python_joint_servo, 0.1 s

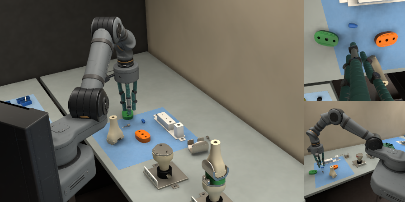R joints 9 -28 51 78 -16 60 -2, 638 116 83, -1 0 -100, 7 -100 0, 29. Torso joints 785. Base. Camera -870 -928 1081, 75 46 -47, 50 -86 -5
arm.servo_j([0.162, -0.482, 0.884, 1.366, -0.276, 1.047, -0.036])
arm.gripper.move(0.029)
torso.move(0.785)
base.move(0.000, 0.000, 0.000)

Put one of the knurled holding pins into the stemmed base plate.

arm.servo_j([0.167, -0.488, 0.872, 1.364, -0.280, 1.061, -0.039])
torso.move(0.757)
